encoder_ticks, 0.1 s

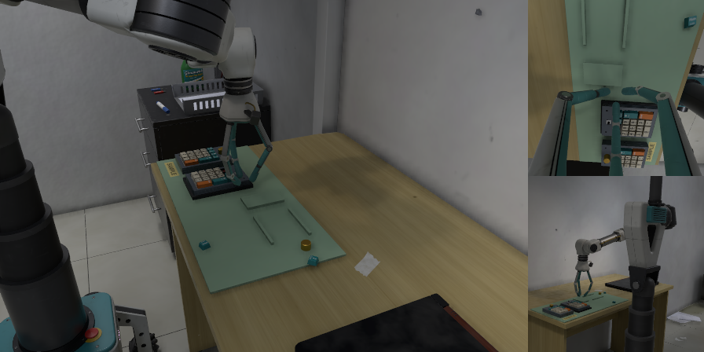R joints 79 41 -106 115 71 -73 -76, 497 -123 61, 1 0 -100, -90 44 -1, 26, tips 0 -20 200, 17 10 200, -17 10 200. Torso joints 401. Base. Camera 222 -959 528, 32 82 -47, 93 -37 -2
2947,2513,844,3354,2851,1218,1188,26,0,-20,200,17,10,200,-17,10,200,401,0,0,2048

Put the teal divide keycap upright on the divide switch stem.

2948,2603,851,3346,2864,1233,1144,27,0,-20,200,17,10,199,-16,10,199,401,0,0,2048
